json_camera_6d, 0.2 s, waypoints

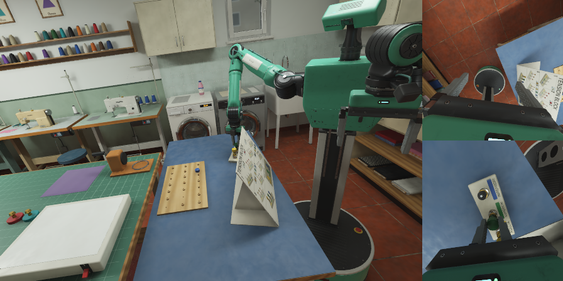R 163 20 1299, 13 89 44, 87 11 -48, 26. L 370 8 469, 13 89 44, -86 -12 50, 110. Base. Camera 1511, -12 -89 -44
{"right": {"position": [0.163, 0.020, 1.299], "rotation": [0.477, -0.450, 0.755, 0.869, 0.113, -0.482], "gripper": 0.026}, "left": {"position": [0.370, 0.008, 0.469], "rotation": [-0.499, 0.438, -0.747, -0.857, -0.124, 0.500], "gripper": 0.110}, "base": [0.000, 0.000, 0.000]}

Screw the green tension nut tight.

{"right": {"position": [0.161, 0.021, 1.297], "rotation": [0.985, -0.164, 0.050, 0.116, 0.426, -0.897], "gripper": 0.000}, "left": {"position": [0.370, 0.008, 0.468], "rotation": [-0.499, 0.437, -0.748, -0.858, -0.124, 0.499], "gripper": 0.110}, "base": [0.000, 0.000, 0.000]}
